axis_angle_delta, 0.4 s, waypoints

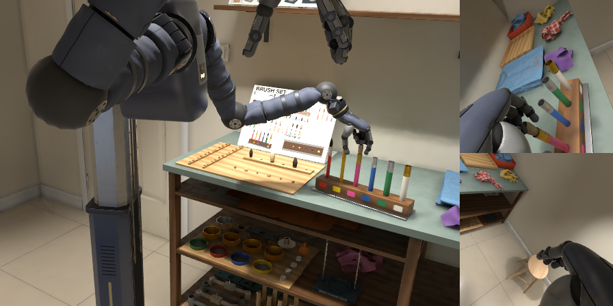R 315 -469 582, 0 0 -100, 100 0 0, 96, tips 15 -12 123, 21 106 124, 4 106 125, -13 107 122, -28 104 102. L 597 347 179, 8 -1 -100, -100 5 -8, 29, tips 15 -17 124, 15 -77 125, 6 -43 73, -10 -41 65, -22 -40 58. Base. Camera 282 -1073 643, -7 94 -33, 100 9 3

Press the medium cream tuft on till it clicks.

right position: -0.4 -0.2 -0.1; rotation: 0.54 -0.84 -0.03 0.2
left position: -0.2 0.0 -2.1; rotation: -0.11 0.99 -0.06 0.3; gripper: 2.8; thumb: 0.0 0.0 0.0; index: 0.0 0.0 0.0; middle: 0.0 0.0 0.0; ring: 0.0 0.0 0.0; little: 0.1 0.1 0.1
base: 0.0 0.0 0.0
